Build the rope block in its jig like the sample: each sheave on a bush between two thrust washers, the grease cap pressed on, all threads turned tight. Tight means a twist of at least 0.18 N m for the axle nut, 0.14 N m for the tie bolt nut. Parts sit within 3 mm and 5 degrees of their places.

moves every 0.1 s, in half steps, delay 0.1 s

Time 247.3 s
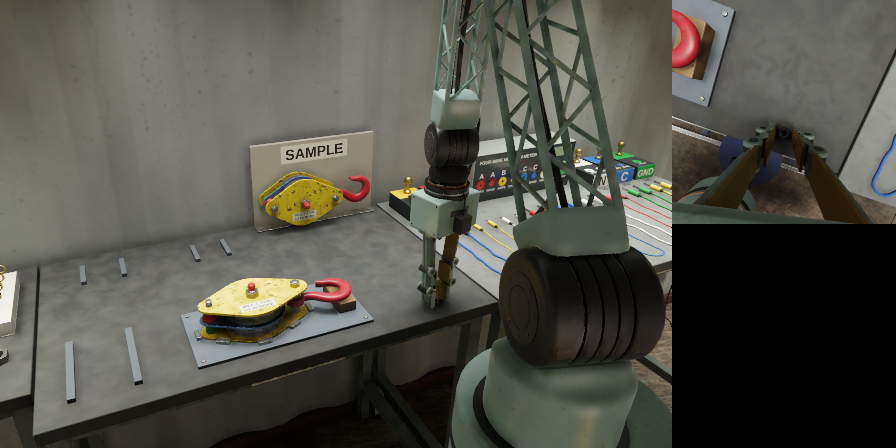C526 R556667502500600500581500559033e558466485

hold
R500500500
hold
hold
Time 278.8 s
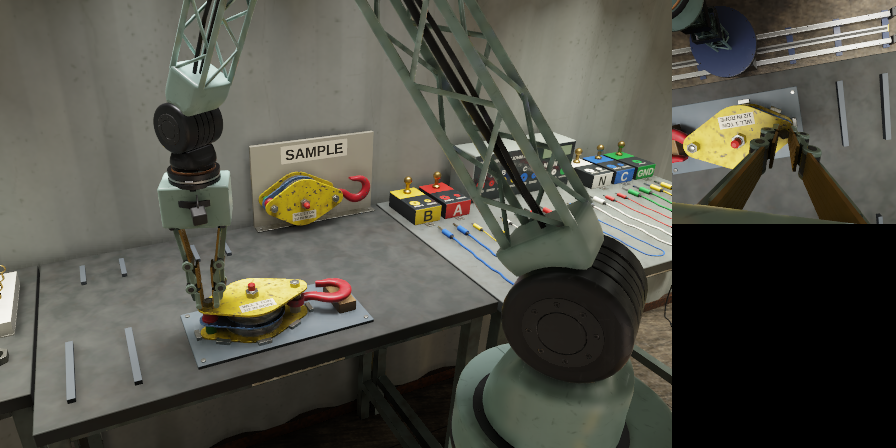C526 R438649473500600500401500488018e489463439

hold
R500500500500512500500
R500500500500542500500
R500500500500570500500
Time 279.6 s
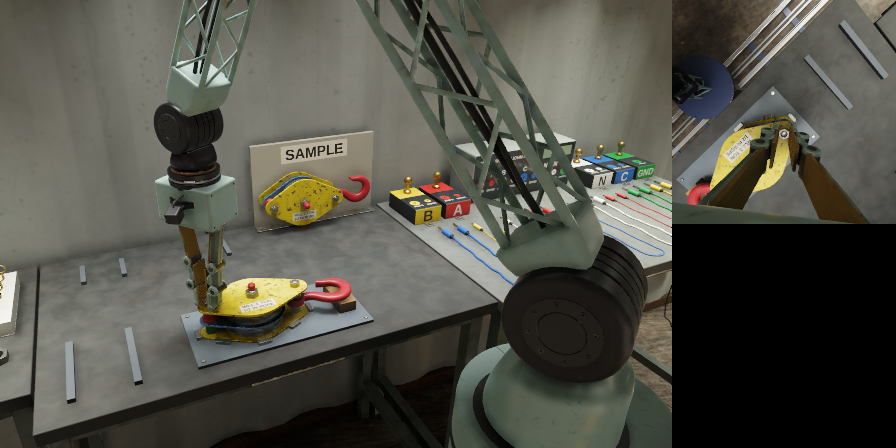C526 R438649473500600500419500559018e489463439

R500500500500586500500
R500500500500584500500
R500500500500584500500
R500500500500586500500
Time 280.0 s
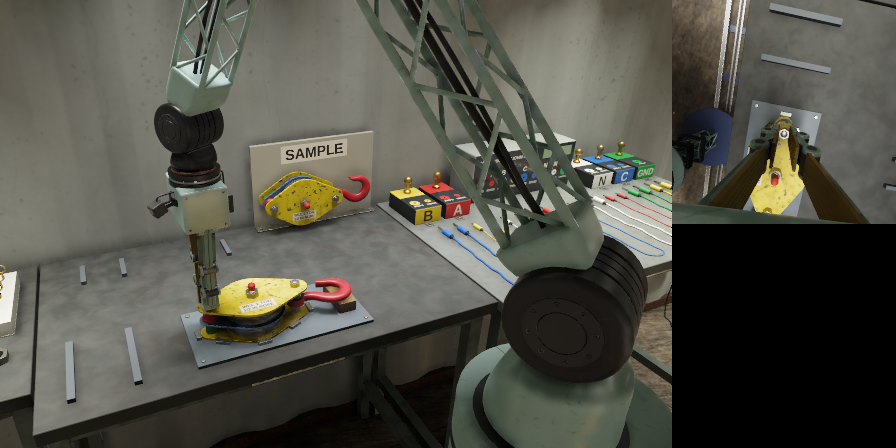C526 R438649473500600500475500597018e489463439

R500500500500586500500
R500500500500586500500
R500500500500586500500
R500500500500586500500
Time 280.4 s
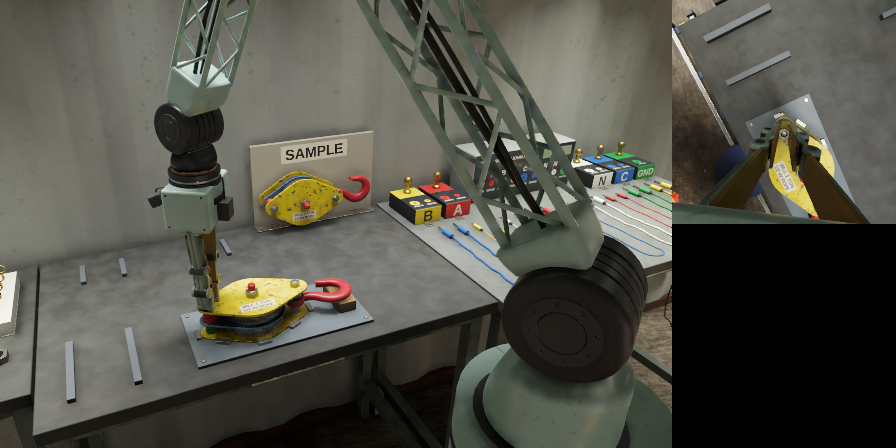C526 R438649473500600500537500593018e489463439

R500500500500586500500
R500500500500586500500
R500500500500584500500
R500500500500584500500
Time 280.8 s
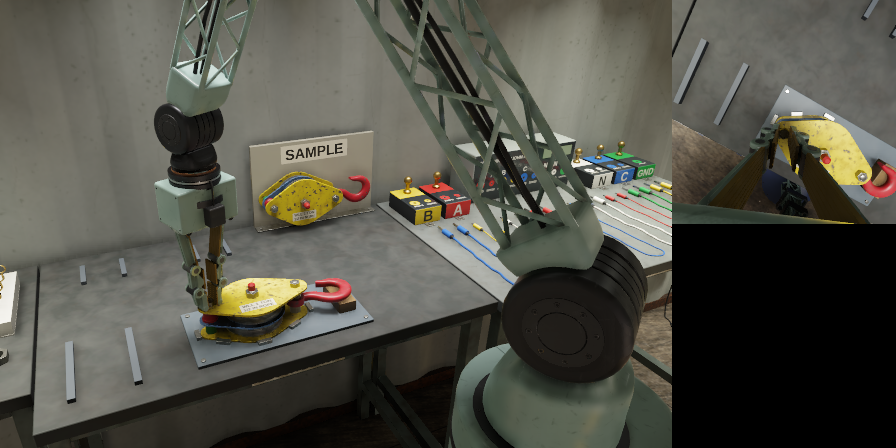C526 R438649473500600500580500560018e489463439

R500500500500586500500
R500500500500586500500
R500500500500586500500
R500500500500586500500
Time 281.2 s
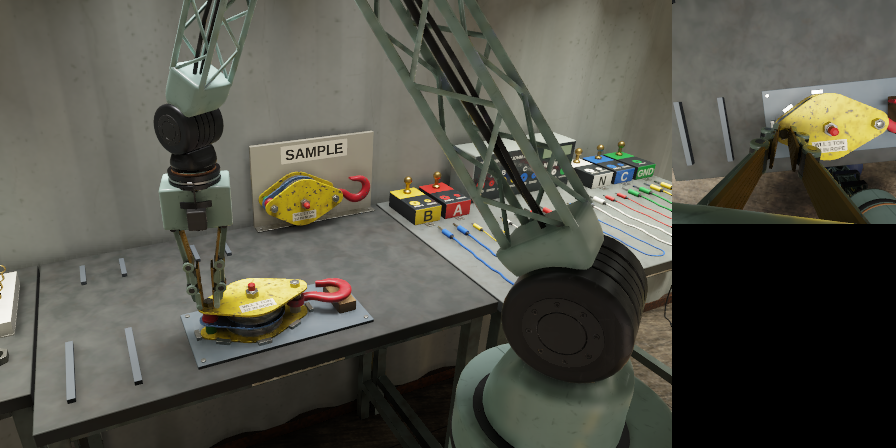C526 R438649473500600500600500502018e489463439

R500500500500586500500
R500500500500586500500
R500500500500586500500
R500500500500586500500
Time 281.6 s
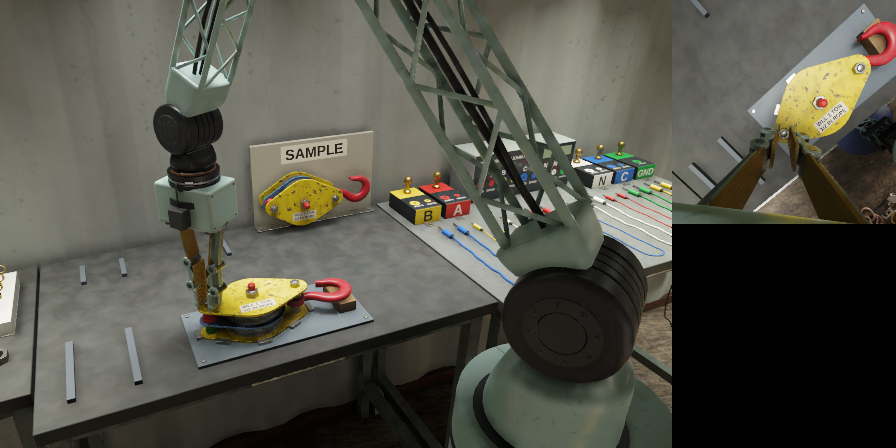C526 R438649473500600500582500443018e489463439

R500500500500584500500
R500500500500586500500
R500500500500586500500
R500500500500586500500
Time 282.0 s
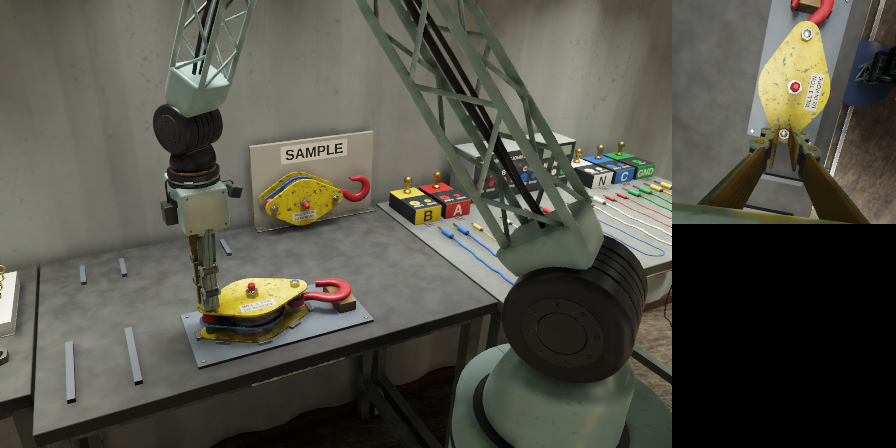C526 R438649473500600500526500404018e489463439

R500500500500584500500
R500500500500586500500
R500500500500586500500
R500500500500564500500
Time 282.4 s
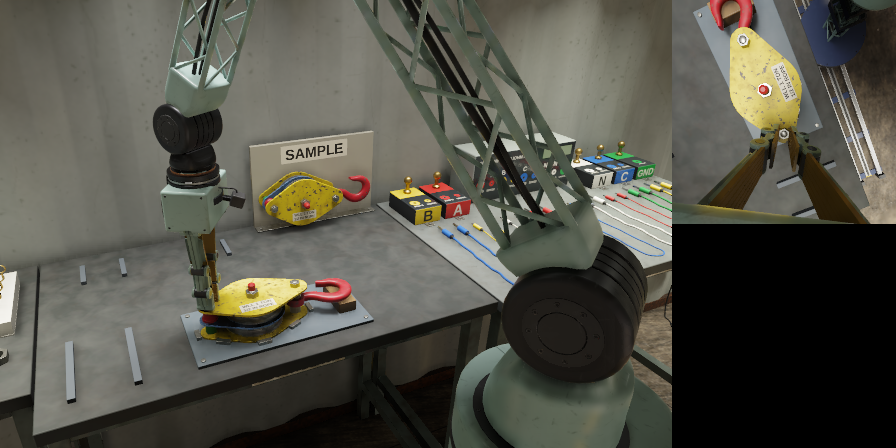C526 R438649473500600500472500404018e488463439

R500500500501530502500
hold
R500500500500500500500
hold
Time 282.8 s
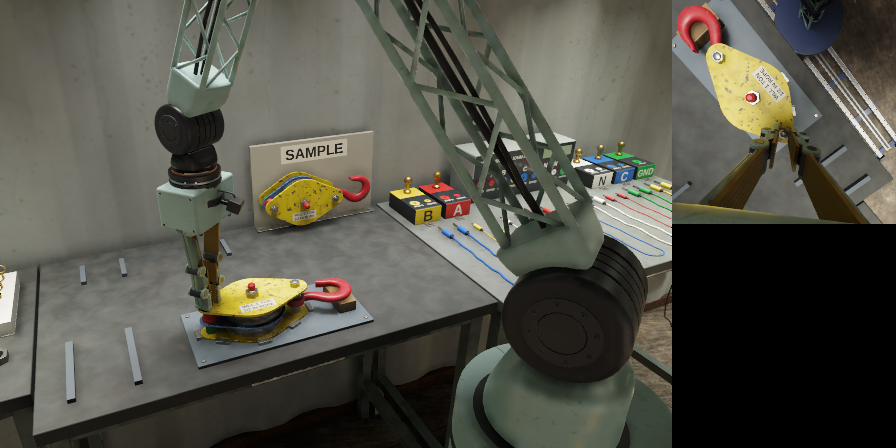C526 R438649473500600500460500408018e489463439

hold
R500500500500500500511
hold
hold
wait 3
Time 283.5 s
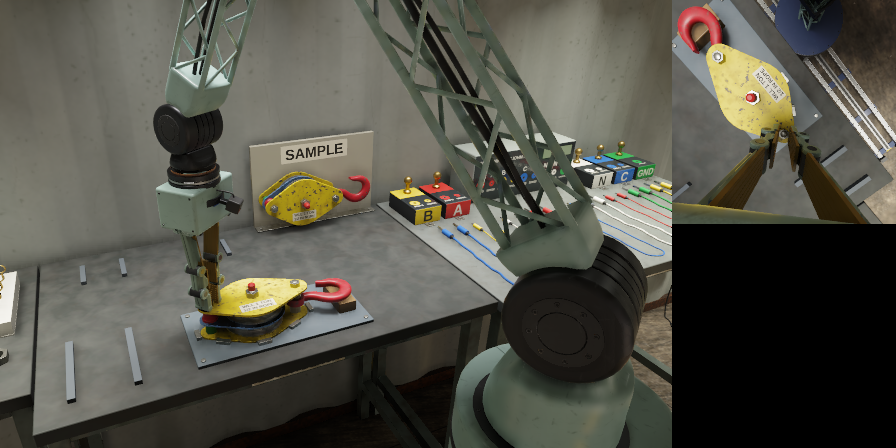C526 R438649473500600500460500408018e489463439

hold
hold
hold
R500500500500478500500
R500500500500446500500
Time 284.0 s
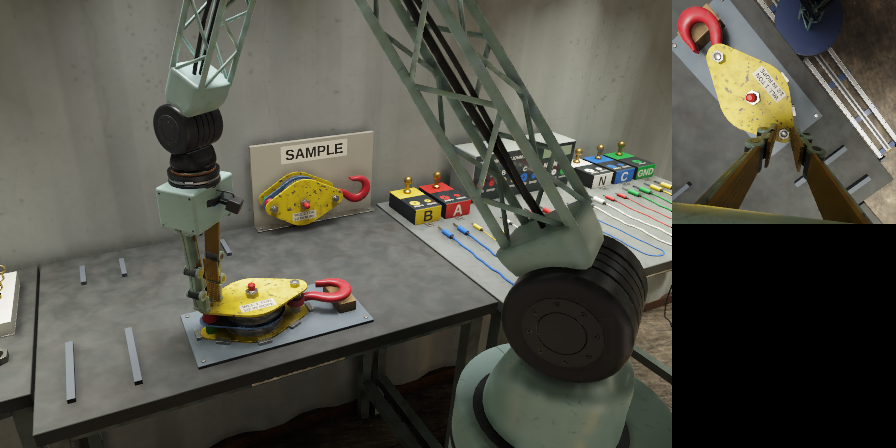C526 R438649473500600500461500408029e489463439

R500500500500422500500
R500500500500416500500
R500500500500416500500
R500500500500416500500
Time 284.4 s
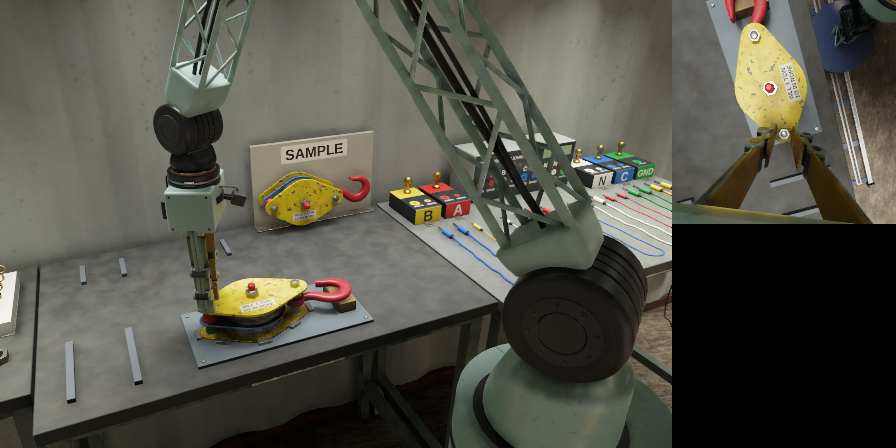C526 R438649473500600500514500401029e489463439

R500500500500414500500
R500500500500414500500
R500500500500416500500
R500500500500416500500
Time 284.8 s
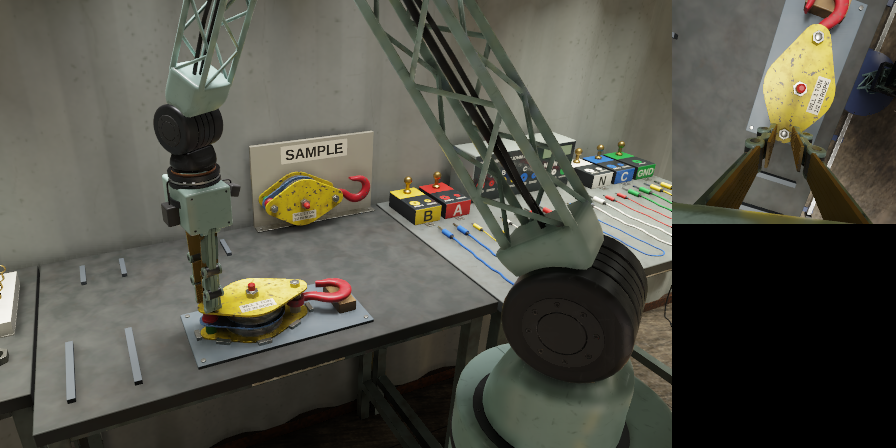C526 R438649473500600500574500433029e489463439

R500500500500416500500
R500500500500416500500
R500500500500416500500
R500500500500416500500
